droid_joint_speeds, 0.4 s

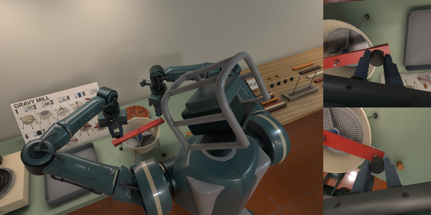R joints 108 10 -94 84 -72 91 -151, 447 18 217, 0 0 -100, 70 -71 0, 26. L joints 125 57 -111 116 -69 90 39, 391 239 217, 0 -1 -100, 28 96 -1, 26. Torso joints 400. Base. Camera -297 296 925, 71 -28 -65, -39 -92 -4

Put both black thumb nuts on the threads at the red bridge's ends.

[-0.01, -0.10, 0.00, -0.09, -0.01, 0.01, -0.01, 0.82, -0.01, 0.08, -0.02, -0.02, -0.05, 0.03, -0.04, 0.82, 0.000, 0.000, 0.000, 0.000]
